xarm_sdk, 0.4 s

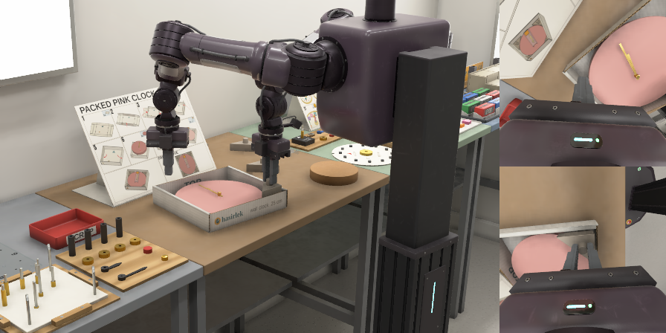R 353 75 87, 0 0 -100, -100 -2 0, 17. L 543 284 102, 0 0 -100, -68 -74 0, 0. Base. Camera -1103 1330 802, 73 -59 -33, -63 -78 1
right.set_servo_cartesian([352.8, 75.0, 86.9, -179.9, -0.1, -88.9])
right.set_gripper_position(132)
left.set_servo_cartesian([542.9, 283.8, 101.6, -180.0, -0.1, -42.7])
left.set_gripper_position(0)
base.move(0.0, 0.0, 0.0)

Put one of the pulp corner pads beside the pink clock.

right.set_servo_cartesian([346.5, 68.8, 69.0, -179.9, 0.0, -89.0])
right.set_gripper_position(2)
left.set_servo_cartesian([542.7, 283.3, 101.8, -179.9, -0.1, -42.7])
base.move(0.0, 0.1, 0.0)
